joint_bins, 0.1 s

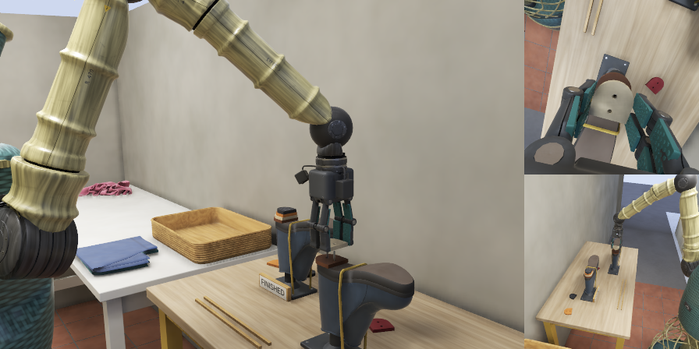R joints 164 11 -41 114 3 -47 -116, 507 -600 255, 0 0 -100, 95 -31 0, 52. Torso joints 599. Base. Camera -378 -1079 566, 79 59 -17, 59 -81 -3

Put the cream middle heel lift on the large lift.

128 128 128 128 128 128 128 98 128 128 128 128
